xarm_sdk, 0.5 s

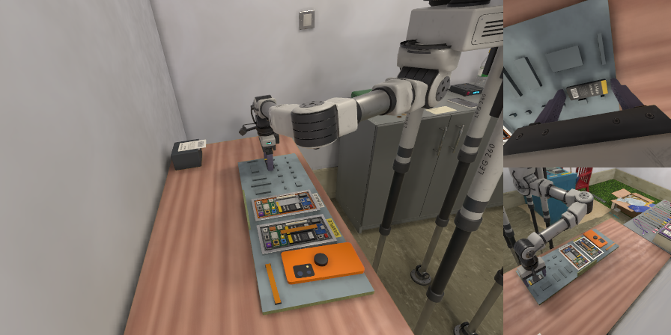R 634 -217 27, 0 0 -100, -1 -100 0, 84. Base. Camera 750 642 544, -5 -85 -53, -99 12 -11
arm.set_servo_cartesian([633.7, -216.9, 26.7, 179.9, -0.2, -0.6])
arm.set_gripper_position(649)
base.move(0.0, 0.0, 0.0)

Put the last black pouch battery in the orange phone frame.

arm.set_servo_cartesian([633.7, -216.9, 31.1, 179.9, -0.2, -0.6])
arm.set_gripper_position(518)
base.move(0.2, 0.0, 0.0)
